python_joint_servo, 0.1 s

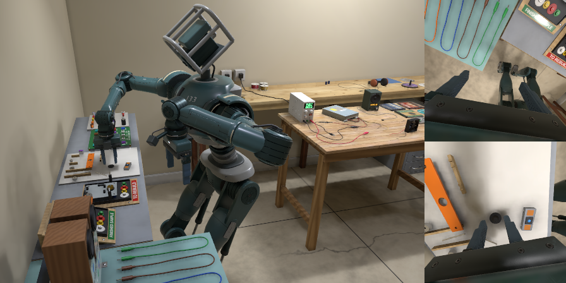R joints 92 63 -109 119 -98 75 -17, 380 -263 42, 0 0 -100, -96 26 0, 38. L joints 127 79 -104 136 -68 101 -121, 283 289 232, 0 0 -100, 0 -100 0, 110. Torso joints 380. Base. Camera 647 1144 755, -45 -79 -41, -87 49 0
right.servo_j([1.604, 1.093, -1.905, 2.084, -1.710, 1.300, -0.298])
right.gripper.move(0.038)
left.servo_j([2.220, 1.379, -1.811, 2.380, -1.192, 1.757, -2.119])
left.gripper.move(0.110)
torso.move(0.380)
base.move(0.000, 0.000, 0.000)

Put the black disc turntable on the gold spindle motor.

right.servo_j([1.592, 1.090, -1.909, 2.079, -1.720, 1.290, -0.297])
